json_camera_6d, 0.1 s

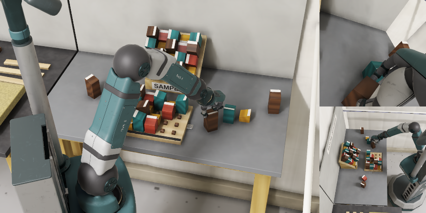R 189 20 1758, -5 64 77, 83 -40 39, 24, tips 15 19 124, 15 73 125, 6 43 69. Base. Camera 1270, -4 -75 -66
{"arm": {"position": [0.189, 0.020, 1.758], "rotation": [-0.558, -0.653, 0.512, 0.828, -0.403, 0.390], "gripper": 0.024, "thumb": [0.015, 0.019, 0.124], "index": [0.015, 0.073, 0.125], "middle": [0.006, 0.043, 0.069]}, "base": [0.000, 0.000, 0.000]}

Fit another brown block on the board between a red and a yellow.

{"arm": {"position": [0.188, 0.019, 1.758], "rotation": [-0.714, -0.462, 0.525, 0.699, -0.503, 0.508], "gripper": 0.009, "thumb": [0.015, 0.023, 0.123], "index": [0.016, 0.070, 0.125], "middle": [0.006, 0.043, 0.069]}, "base": [0.000, 0.000, 0.000]}
